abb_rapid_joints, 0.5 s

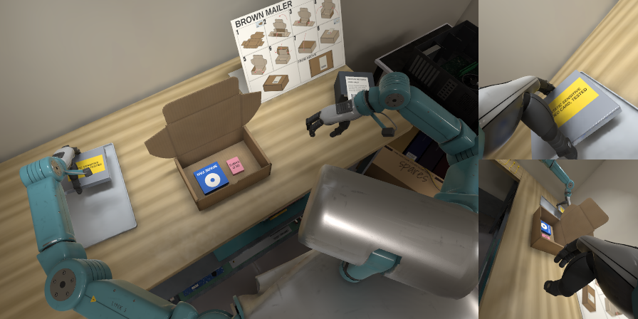R joints 56 61 -27 121 91 -74 -18, 473 -222 153, 12 8 -99, 44 89 12, 43, tips 15 18 124, 21 76 125, 4 75 125. L joints 85 49 -62 50 75 -55 -5, 693 472 66, 2 0 -100, -100 3 -2, 96, tips 5 17 120, 22 -110 121, 4 -109 123. Torso joints 209. Base. Camera 90 194 913, 46 -18 -87, -40 -92 -1
T_ROB_R: MoveAbsJ [56.2,61.0,-27.2,121.3,90.7,-74.0,-17.8], vmax, fine, tool0;
T_ROB_R: g_MoveTo 42.7;
T_ROB_R: Set_thumb [14.9,17.9,124.1];
T_ROB_R: Set_index [20.8,75.7,125.2];
T_ROB_R: Set_middle [3.7,75.5,125.0];
T_ROB_L: MoveAbsJ [84.6,49.3,-62.4,50.4,75.4,-54.7,-5.2], vmax, fine, tool0;
T_ROB_L: g_MoveTo 96.0;
T_ROB_L: Set_thumb [5.2,16.7,119.9];
T_ROB_L: Set_index [22.1,-109.6,121.2];
T_ROB_L: Set_middle [3.6,-109.0,122.7];
Set_torso [209.0];
Set_base [0.0,0.0,0.0];

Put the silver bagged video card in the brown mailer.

T_ROB_R: MoveAbsJ [56.1,61.2,-27.0,121.5,90.7,-73.9,-17.7], vmax, fine, tool0;
T_ROB_R: g_MoveTo 42.9;
T_ROB_R: Set_thumb [14.9,17.7,124.1];
T_ROB_L: MoveAbsJ [84.8,53.0,-61.7,57.4,76.0,-57.5,-4.2], vmax, fine, tool0;
T_ROB_L: Set_thumb [6.9,-21.2,124.9];
T_ROB_L: Set_index [21.1,-86.7,126.0];
T_ROB_L: Set_middle [2.8,-87.9,124.3];
Set_base [0.1,0.0,0.0];
